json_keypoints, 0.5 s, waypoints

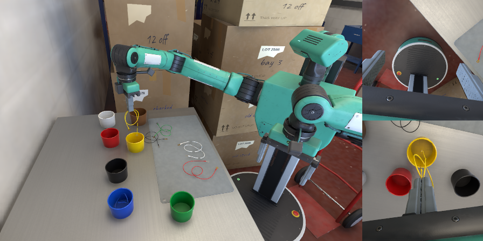R 616 -500 215, 0 -1 -100, 26 97 0, 0. L 530 67 222, 0 0 -100, 0 -100 0, 110. Camera 1026 105 641, -64 -53 -56, -66 75 4
{"right": {"points": [615.2, -499.0, 335.2, 613.1, -509.3, 215.2, 618.3, -490.0, 215.2]}, "left": {"points": [530.6, 66.5, 342.4, 530.3, 1.7, 222.3, 530.3, 131.7, 222.5]}}

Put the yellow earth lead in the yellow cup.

{"right": {"points": [601.0, -495.8, 286.9, 599.3, -505.4, 166.9, 604.5, -486.1, 166.9]}, "left": {"points": [530.2, 66.6, 342.6, 530.1, 1.7, 222.5, 530.0, 131.7, 222.6]}}
